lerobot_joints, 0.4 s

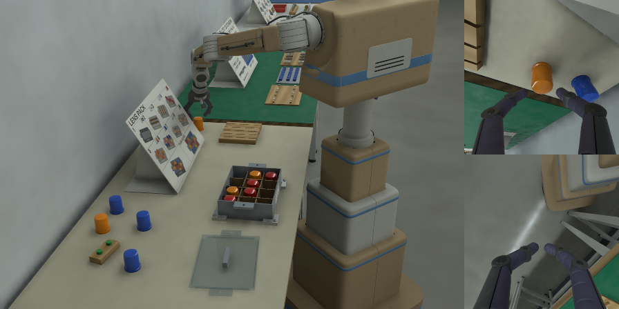R joints 90 54 -122 129 -64 -20 83, 250 -322 96, 0 1 -100, 21 98 1, 8, tips 0 -13 146, 0 12 146. L joints 75 31 -105 49 -41 1 9, 578 352 65, 39 -8 -92, 22 98 0, 48, tips 0 32 146, 0 -32 147. Torso joints 592. Base. Camera -1269 1240 933, 77 -44 -46, -51 -86 -4
{"right_j1.pos": 89.9, "right_j2.pos": 54.0, "right_j3.pos": -121.9, "right_j4.pos": 129.4, "right_j5.pos": -63.6, "right_j6.pos": -20.0, "right_j7.pos": 82.9, "right_grip.pos": 7, "right_thumb_x.pos": 0.0, "right_thumb_y.pos": -13.0, "right_thumb_z.pos": 146.3, "right_index_x.pos": 0.0, "right_index_y.pos": 11.8, "right_index_z.pos": 146.4, "left_j1.pos": 75.3, "left_j2.pos": 31.1, "left_j3.pos": -104.8, "left_j4.pos": 48.9, "left_j5.pos": -40.8, "left_j6.pos": 0.9, "left_j7.pos": 9.2, "left_grip.pos": 38, "left_thumb_x.pos": 0.0, "left_thumb_y.pos": 32.4, "left_thumb_z.pos": 145.9, "left_index_x.pos": 0.0, "left_index_y.pos": -32.0, "left_index_z.pos": 146.7, "t1.pos": 592.2, "forward.pos": 0.0, "left.pos": 0.0, "turn_left.pos": 0.0}

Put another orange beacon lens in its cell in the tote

{"right_j1.pos": 89.9, "right_j2.pos": 54.0, "right_j3.pos": -121.9, "right_j4.pos": 129.4, "right_j5.pos": -63.6, "right_j6.pos": -20.0, "right_j7.pos": 82.8, "right_grip.pos": 7, "right_thumb_x.pos": 0.0, "right_thumb_y.pos": -13.0, "right_thumb_z.pos": 146.4, "right_index_x.pos": 0.0, "right_index_y.pos": 11.6, "right_index_z.pos": 146.5, "left_j1.pos": 73.7, "left_j2.pos": 30.5, "left_j3.pos": -105.0, "left_j4.pos": 47.1, "left_j5.pos": -39.2, "left_j6.pos": 1.3, "left_j7.pos": 8.4, "left_grip.pos": 38, "left_thumb_x.pos": 0.0, "left_thumb_y.pos": 32.6, "left_thumb_z.pos": 145.9, "left_index_x.pos": 0.0, "left_index_y.pos": -32.3, "left_index_z.pos": 146.7, "t1.pos": 592.2, "forward.pos": 0.0, "left.pos": 0.0, "turn_left.pos": 0.0}
